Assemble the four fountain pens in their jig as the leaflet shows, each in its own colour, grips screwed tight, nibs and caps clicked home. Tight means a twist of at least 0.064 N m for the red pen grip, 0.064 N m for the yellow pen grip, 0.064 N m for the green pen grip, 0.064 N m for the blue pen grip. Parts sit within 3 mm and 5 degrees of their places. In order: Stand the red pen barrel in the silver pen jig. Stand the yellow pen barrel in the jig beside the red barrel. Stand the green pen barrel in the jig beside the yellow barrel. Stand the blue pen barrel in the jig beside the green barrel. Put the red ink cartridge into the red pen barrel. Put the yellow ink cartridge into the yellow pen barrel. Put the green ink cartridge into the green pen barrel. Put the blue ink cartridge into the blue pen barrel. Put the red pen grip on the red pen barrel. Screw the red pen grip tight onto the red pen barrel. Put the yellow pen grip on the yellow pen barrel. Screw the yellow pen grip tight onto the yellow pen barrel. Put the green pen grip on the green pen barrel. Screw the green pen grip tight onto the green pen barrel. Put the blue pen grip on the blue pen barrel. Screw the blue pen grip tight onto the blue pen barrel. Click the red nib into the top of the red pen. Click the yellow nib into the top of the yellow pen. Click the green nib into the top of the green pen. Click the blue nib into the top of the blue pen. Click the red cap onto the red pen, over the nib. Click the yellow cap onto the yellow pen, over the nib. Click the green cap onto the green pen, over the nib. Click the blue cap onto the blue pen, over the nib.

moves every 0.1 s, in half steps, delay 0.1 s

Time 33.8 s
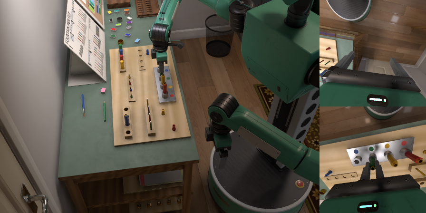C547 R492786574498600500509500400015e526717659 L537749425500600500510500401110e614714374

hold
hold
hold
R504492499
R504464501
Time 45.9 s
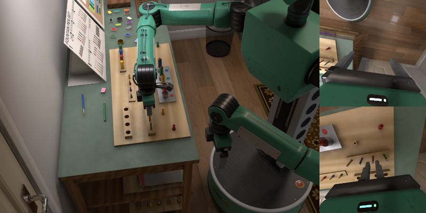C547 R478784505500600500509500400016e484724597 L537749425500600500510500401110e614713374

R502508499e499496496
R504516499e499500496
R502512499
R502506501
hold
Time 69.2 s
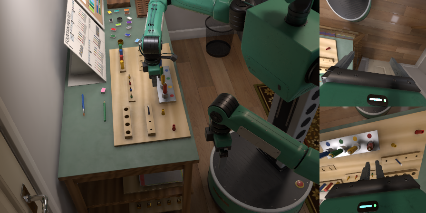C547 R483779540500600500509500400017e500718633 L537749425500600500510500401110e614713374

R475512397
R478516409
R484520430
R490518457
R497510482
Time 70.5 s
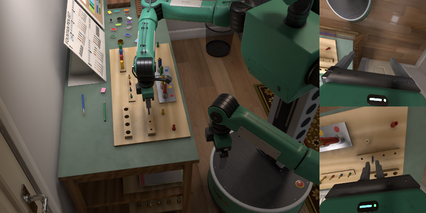C547 R477784516500600500510500400017e487722607 L537749425500600500510500401110e614713374

hold
R502508501
R502516501
R502512499
R502502499
hold
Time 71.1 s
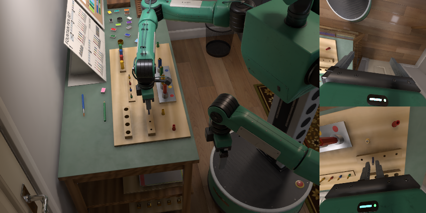C547 R477787516500600500509500400017e487723607 L537749425500600500510500401110e614713374

hold
R500498500498500501483
hold
hold
hold
R502494501
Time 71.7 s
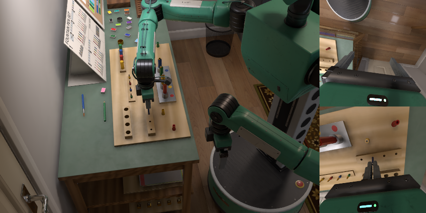C547 R476787516500600499510499400004e487723608 L537749425500600500510500401110e614713374

R502472501
R503446503
R505426517
R509420539e511464530
R515434568
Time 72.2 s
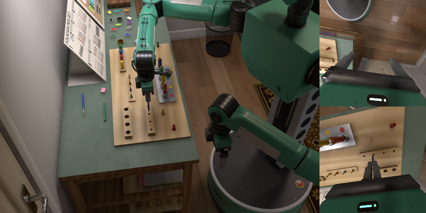C547 R477775518500600499510499400004e488720610 L537749425500600500510500401110e614713374

R521454594
R522466606502500499500
R522464604
R521464604
R521466604
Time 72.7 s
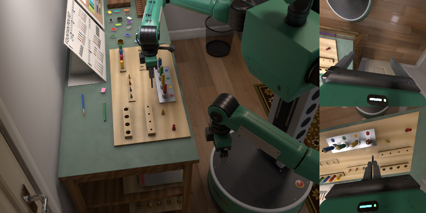C547 R482763543499600499510499400004e499714631 L537749425500600500510500401110e614713374

R521466604
R521466604
R521466604
R521470604
R521482604
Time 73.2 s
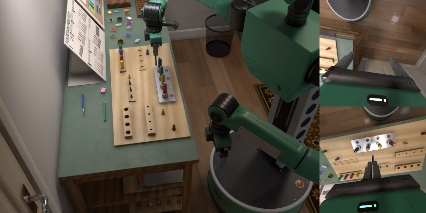C547 R487755571499600499510499400004e520713654 L537749425500600500510500401110e614713374

R520500598
R515528568
R510548535e535504519
R503536510e510504505
R502512499e498502501
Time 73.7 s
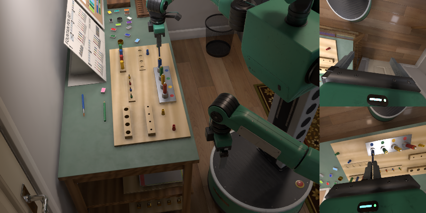C547 R491761589500600500510500400004e540714667 L537749425500600500510500401110e614713374

Re496500499
hold
hold
hold
R502498499
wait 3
R501500498
R503504497
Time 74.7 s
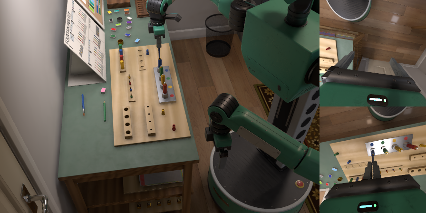C547 R491761589499600500510500400004e540714667 L537749425500600500510500401110e614713374

R503506497
R502506499
R502506499
R502504499
hold
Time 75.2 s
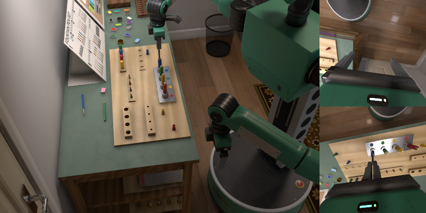C547 R491763589500600500510500400004e540714667 L537749425500600500510500401110e614713374

hold
hold
R504516501
R504536501
R502548499
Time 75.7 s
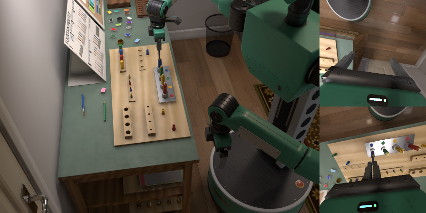C547 R491766589500600500510500400004e540714667 L537749425500600500510500401110e614713374

R502550499
R502544499
R504534499
R504522499
R502514499
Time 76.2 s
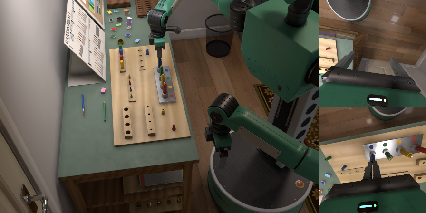C547 R491778589499600500510500400004e540714667 L537749425500600500510500401110e614713374

R502506499
hold
hold
R502498499500500500512
hold
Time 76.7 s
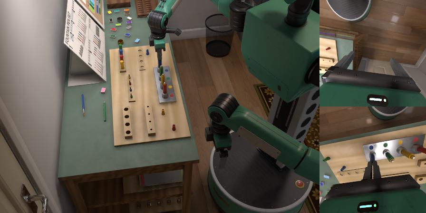C547 R491779589499600500510500400008e540714667 L537749425500600500510500401110e614713374

hold
hold
R502496499
R502486499
R505476495
R508474464
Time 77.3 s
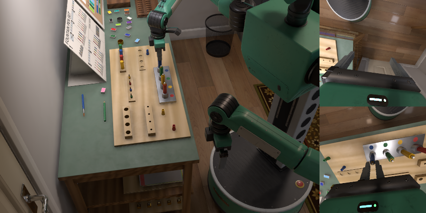C547 R491778589499600500510500400016e540714667 L537749425500600500510500401110e614713374

R513480428500500500508
R514490404
R517498393
R519502391
R519502391
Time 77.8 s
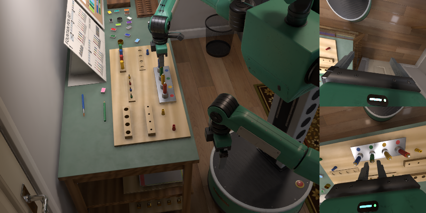C547 R493775570500600500510500400024e524715657 L537749425500600500510500401110e614713374

R519502393e405498409
R519504393e412494403
R517506391e418498396
R519512393e427508396
R518522397
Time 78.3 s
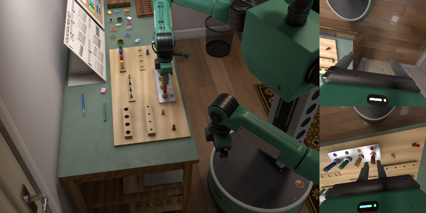C547 R497777541500600500510500400024e500716633 L537749425500600500510500401110e614713374

R517534399
R515540400
R516542402
R516542404
R517542406e478522396
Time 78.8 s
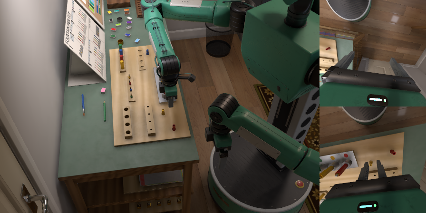C547 R501785514500600500509500400024e486722604 L537749425500600500510500401110e614713374

R513540421
R509536443
R504524472
R502506491
hold
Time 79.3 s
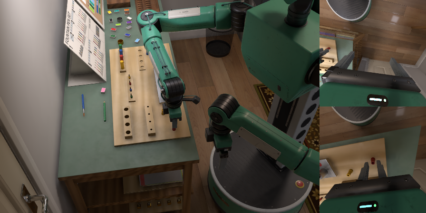C547 R503795496500600500509500400024e483727585 L538749425500600500510500401110e614713374

hold
hold
hold
R501500504
hold
hold
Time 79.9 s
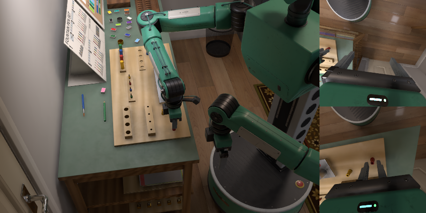C547 R503795496500600500510500400024e483727585 L538749425500600500510500401110e614713374

hold
R501512502
R501526502
R502526501
R502512499499500502500
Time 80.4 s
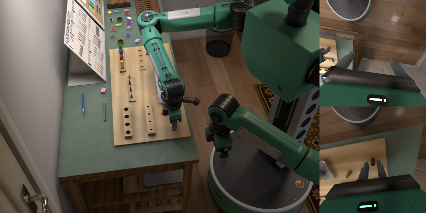C547 R503798496500600500510500400024e483729585 L538749425500600500510500401110e614713374

R502504499
hold
hold
hold
R501498502500500500476
hold
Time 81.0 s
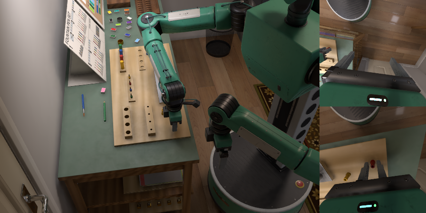C547 R503800496499600500510500400024e483730585 L537749425500600500510500401110e614713374

hold
hold
R502492501
R502478501
R500468506500478500500
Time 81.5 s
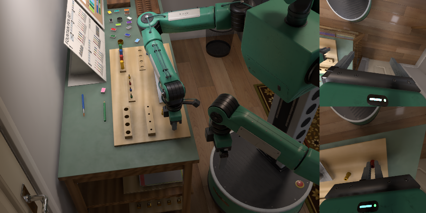C547 R503799496499600500510500400012e483730585 L537749425500600500510500401110e614713374

R499466517500440500500
R496468530500412500500e500472529
R495472541500402500500e502468537
R494474545500400500500e504470545
R495474547502400499500
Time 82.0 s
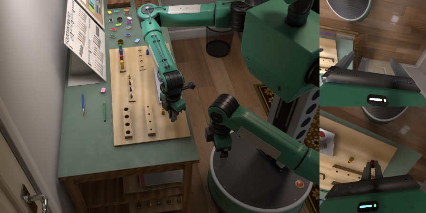C547 R502792503499600499568500426012e483723591 L538749425500600500510500401110e614713374

R493474548502400499500
R493476548500400500500
R492476546500400500500
R495476547500400500500e514480542
R495474547502400499500e513476546
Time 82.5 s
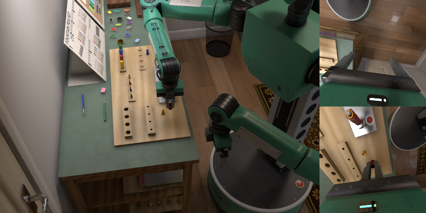C547 R500785515500600499600500509012e486718605 L537749425500600500510500401110e614713374

R493474548500400500500e517482545
R493474548500400500500e521486546
R494474545500402500500
R494476545500400500500
R494476545500400500500
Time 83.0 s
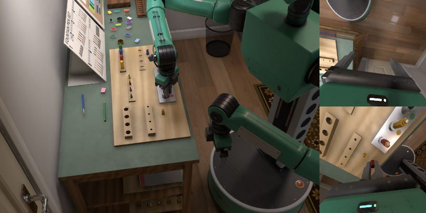C547 R498779527501600499554500584012e491714618 L537749425500600500510500401110e614713374

R493474548501400502500
R493474548501402502500e526490540
R494478545500402500500e526488538
R495482541500400500500
R497490534500400500500
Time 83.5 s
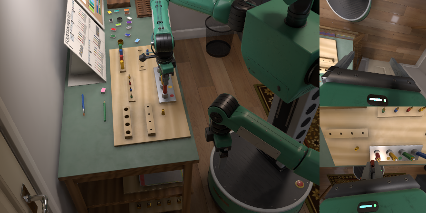C547 R496773539500600500467500594012e498712631 L537749425500600500510500401110e614713374

R498504523500400500500
R499508511500422500500
R501504502500460500500
hold
R502498501
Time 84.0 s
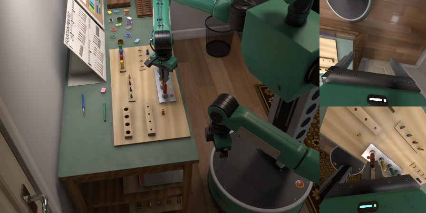C547 R495774544500600500417500556012e502713636 L537749425500600500510500401110e614713374

hold
R502502499
R504510499502500501500
R504514499
R502510499
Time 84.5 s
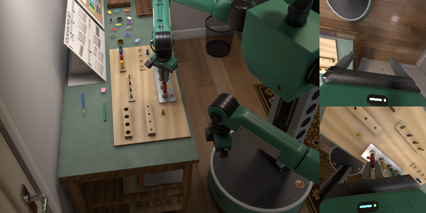C547 R496775544500600501418499557012e501713635 L537749425500600500510500401110e614713374

R502506499
R502506501
R502504501
hold
hold
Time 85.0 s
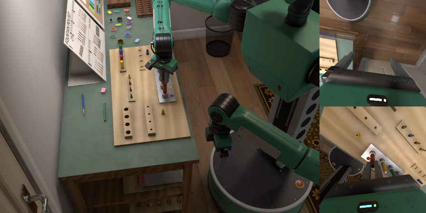C547 R496777544500600501418499557012e501714635 L538749425500600500510500401110e614713374

R502502501500546500500e498496494
R502502501500592500500
R502502501501612502500
R502502501501614502500
R502502501501616502500e498498492
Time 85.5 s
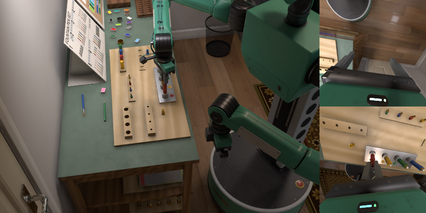C547 R496777544500600501466499594012e501713635 L537749425500600500510500401110e614713374

R501502502501616502500
R501502502501616502500
R501502502502614501500
R501502502502616501500e495498491
R501502502502616501500
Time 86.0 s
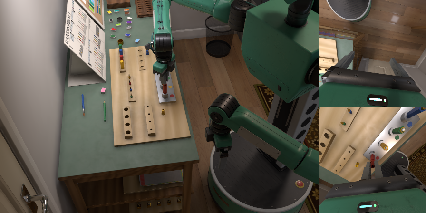C547 R496777543500600500564500577012e501714635 L537749425500600500510500401110e614713374

R502502501501616502500
R502502501501616502500
R501502502501614502500e499502496
R501502502502614501500
R501502502502614499500
